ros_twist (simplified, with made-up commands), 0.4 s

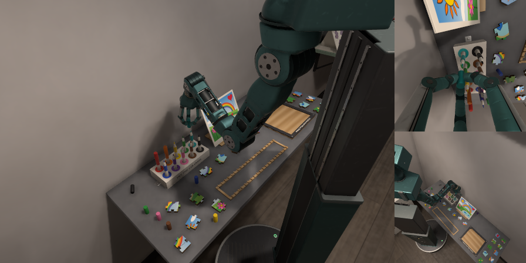R 385 -316 188, 15 6 -99, -20 98 3, 11, tips 0 -13 152, 13 8 152, -11 6 152. Base. Camera 204 564 873, 12 -76 -64, -99 -11 -7

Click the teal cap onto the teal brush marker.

twist: {linear: {x: -0.011, y: -0.004, z: -0.025}, angular: {x: 0.00, y: 0.01, z: 0.00}}
gripper: {position: 0.001}
thumb: {thumb_x: 0.000, thumb_y: 0.000, thumb_z: 0.000}
index: {index_x: 0.002, index_y: -0.003, index_z: 0.000}
middle: {middle_x: 0.000, middle_y: 0.000, middle_z: 0.000}
cmd_vel: {linear: {x: 0.000, y: 0.000}, angular: {z: 0.000}}
